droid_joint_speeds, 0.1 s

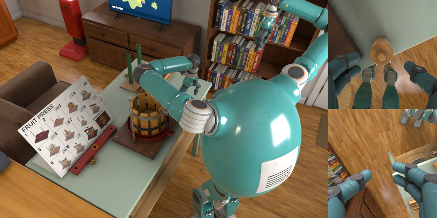R joints 113 99 -77 111 -63 103 115, 359 -361 366, 0 1 -100, -26 96 1, 32, tips 0 -25 146, 12 24 146, -12 25 147. L joints 94 37 -83 102 -93 80 0, 413 24 100, 1 1 -100, 10 -100 -1, 70, tips 0 44 145, 12 -43 147, -12 -43 147. Torso joints 475. Base. Camera -526 640 1129, 63 -31 -71, -44 -90 0

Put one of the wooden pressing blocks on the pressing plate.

[0.00, -0.01, 0.00, 0.00, 0.00, 0.00, 0.00, 0.74, 0.000, 0.000, 0.000, 0.000, 0.000, 0.000, 0.000, 0.000, 0.000, -0.11, -0.04, -0.07, -0.11, -0.12, -0.09, -0.07, 0.50, 0.000, -0.043, 0.001, 0.000, 0.045, 0.001, 0.000, 0.053, 0.000, 0.000, 0.000, 0.000, 0.00]
